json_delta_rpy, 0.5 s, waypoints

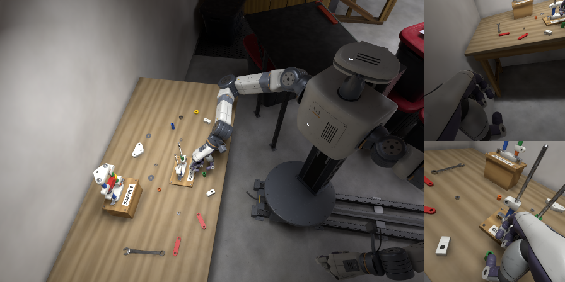R 562 -234 49, 19 33 -93, 90 -44 2, 18, tips 17 24 106, 17 70 108, 6 44 74, -10 40 66, -21 39 59. L 431 338 139, -11 -33 -94, -92 39 -3, 16, tips 18 -26 107, 17 -68 108, 6 -44 74, -10 -40 66, -21 -39 59. Base. Camera 833 285 1157, -30 -47 -83, -81 59 -4

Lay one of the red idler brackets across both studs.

{"right": {"position": {"x": 124.9, "y": 128.3, "z": -5.4}, "rotation": {"roll": 1.1, "pitch": 0.8, "yaw": 15.1}, "grip": 0.20, "thumb": {"thumb_x": 0.2, "thumb_y": -0.2, "thumb_z": 0.1}, "index": {"index_x": 0.6, "index_y": 0.4, "index_z": 0.2}, "middle": {"middle_x": 0.0, "middle_y": 0.0, "middle_z": 0.1}, "ring": {"ring_x": 0.0, "ring_y": 0.1, "ring_z": 0.2}, "little": {"little_x": 0.2, "little_y": 0.1, "little_z": -0.4}}, "left": {"position": {"x": -0.2, "y": 0.2, "z": 0.0}, "rotation": {"roll": -0.1, "pitch": 0.0, "yaw": 0.0}, "thumb": {"thumb_x": 0.0, "thumb_y": 0.3, "thumb_z": 0.1}, "index": {"index_x": 0.6, "index_y": 0.1, "index_z": -0.3}, "middle": {"middle_x": 0.0, "middle_y": 0.1, "middle_z": -0.6}, "ring": {"ring_x": 0.0, "ring_y": 0.0, "ring_z": 0.2}, "little": {"little_x": 0.3, "little_y": 0.0, "little_z": 0.0}}}
